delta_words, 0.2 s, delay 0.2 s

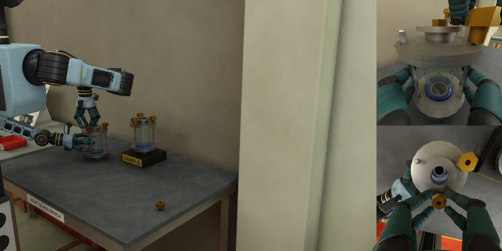R -458 442 1607, 0 100 0, 95 0 -33, 21, tips 19 -19 131, 19 18 131, -19 18 131, -19 -19 131. L -456 543 1650, 97 17 16, 16 0 -99, 84, tips 19 50 132, 19 -51 132, -19 -51 132, -19 50 132. Base. Camera 617, 0 27 96, 100 0 0

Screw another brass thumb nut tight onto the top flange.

R left 1 ccw 61 close 1t500500500i500501500m500500500r500499499 L left 1 tipaway 0 close 15t500479501i500532499m500529499r500474499 B500500500
